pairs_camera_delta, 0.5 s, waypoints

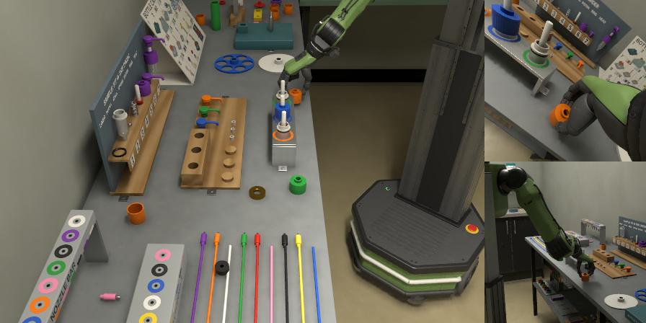R 175 -230 1587, 3 79 62, -100 6 -3, 37, tips 15 21 124, 24 72 125, 6 73 125, -10 41 57. Base. Camera 857, -3 -78 -62

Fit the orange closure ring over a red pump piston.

position x=-8 y=-61 z=-86 rotation rx=+0.7 ry=+12.1 rz=+10.5 grip=-15 thumb thumb_x=+1 thumb_y=+18 thumb_z=-4 index index_x=-1 index_y=-9 index_z=-2 middle middle_x=+0 middle_y=-10 middle_z=-3 ring ring_x=+0 ring_y=+1 ring_z=-1 | base forward=+0 left=+0 turn_left=+0.0
